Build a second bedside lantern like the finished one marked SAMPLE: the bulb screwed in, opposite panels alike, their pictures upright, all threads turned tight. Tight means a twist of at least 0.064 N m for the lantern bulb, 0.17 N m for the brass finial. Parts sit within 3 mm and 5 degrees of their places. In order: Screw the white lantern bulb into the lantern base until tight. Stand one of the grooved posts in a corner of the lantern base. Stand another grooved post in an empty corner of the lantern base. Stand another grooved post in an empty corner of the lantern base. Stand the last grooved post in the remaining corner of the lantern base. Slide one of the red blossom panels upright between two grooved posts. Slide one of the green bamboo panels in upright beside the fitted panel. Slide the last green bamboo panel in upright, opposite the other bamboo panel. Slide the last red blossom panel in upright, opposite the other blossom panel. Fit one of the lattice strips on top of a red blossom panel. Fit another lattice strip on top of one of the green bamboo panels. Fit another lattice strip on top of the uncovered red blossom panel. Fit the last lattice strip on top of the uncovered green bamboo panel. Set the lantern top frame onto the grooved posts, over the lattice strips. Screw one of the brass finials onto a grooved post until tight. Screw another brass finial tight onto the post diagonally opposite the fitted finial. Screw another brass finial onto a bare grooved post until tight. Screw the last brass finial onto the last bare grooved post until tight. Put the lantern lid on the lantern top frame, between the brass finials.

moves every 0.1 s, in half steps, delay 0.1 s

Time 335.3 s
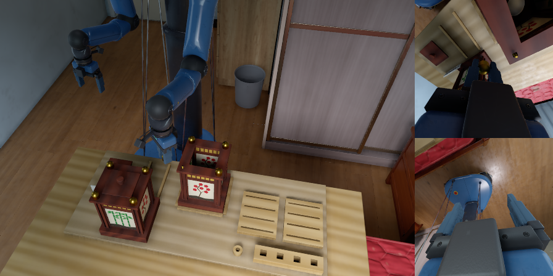C546 R378744558500600500409500540094e412703628 L467735450499600500562501422023e489695525

L549474483500442500500
L536488488500456500500
L527502492500470500500
L515512495499484498500
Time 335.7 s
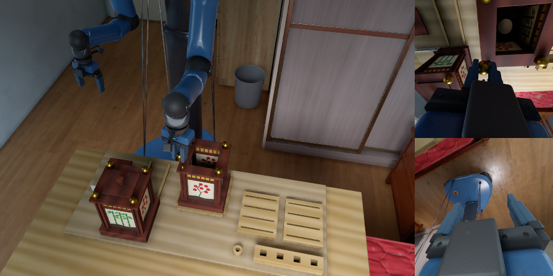C546 R378745558500600500409500540094e412703628 L479730446499600500590501457023e493694522

L506518498
L500514500
L500504500500500500500
hold
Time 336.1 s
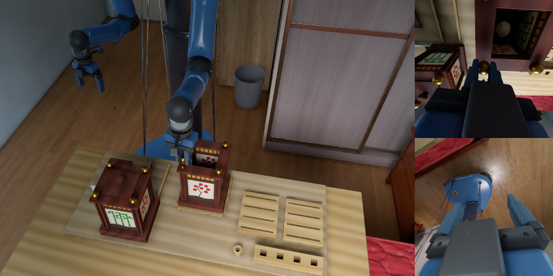C546 R378745558500600500409500540094e412703628 L481733445500600500593500464023e494694522

hold
L497500493
L495504483501498502500
L494506487
